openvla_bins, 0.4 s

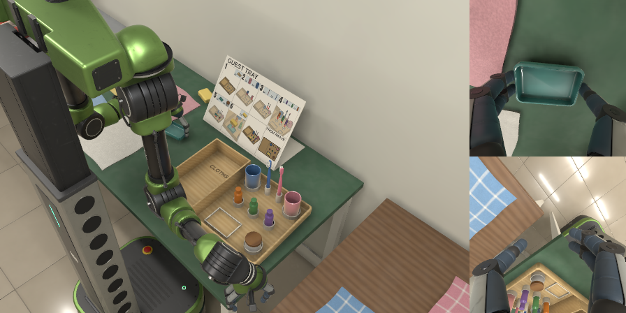R 38 395 1230, -1 70 72, -99 11 -12, 65, tips 0 -42 146, 12 41 147, -12 41 147. L -248 -116 1892, 0 69 72, 82 41 -39, 95, tips 0 57 146, 12 -56 147, -12 -56 147. Base. Camera 1312, 0 -69 -72

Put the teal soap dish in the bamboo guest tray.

128 128 128 128 128 128 134 128 128 128 128 128 128 128 128 128 130 108 100 128 128 128 162 128 128 128 128 128 128 128 128 128 128 128 128
